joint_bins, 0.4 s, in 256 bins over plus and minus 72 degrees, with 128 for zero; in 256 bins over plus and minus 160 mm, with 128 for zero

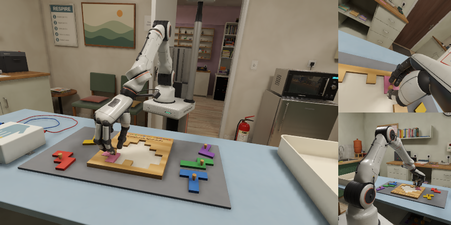R joints -18 32 94 -49 29 54, 739 185 61, 2 0 -100, 99 -15 2, 19, tips 21 45 177, 34 86 178, 9 85 178, -14 58 89, -31 56 80. Torso joints 459. Base. Camera 1149 616 404, -84 -43 -32, -48 88 7

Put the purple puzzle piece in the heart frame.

117 120 134 118 141 144 38 128 128 128 128 128 128 128 128 128 128 128 130 127 128 130 128 128 128 128
